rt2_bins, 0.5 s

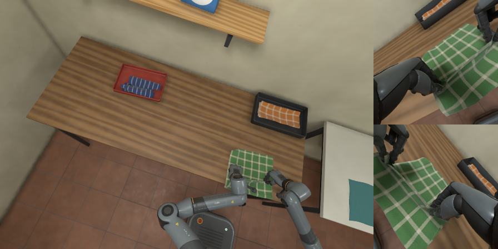R 519 -69 58, -20 -1 -98, 87 45 -18, 0, tips 18 39 125, 24 53 126, 6 48 125, -14 43 57. L 482 130 57, -20 -12 -97, -98 -2 21, 0, tips 17 -39 125, 24 -52 125, 6 -50 125, -14 -42 56. Base. Camera 291 490 1146, 35 0 -94, 30 -95 11

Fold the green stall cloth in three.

0 106 127 145 129 74 129 255 128 128 128 128 128 128 128 128 128 128 128 128 109 128 141 129 74 129 255 128 128 128 128 128 128 128 128 128 128 128 128 128 128 128
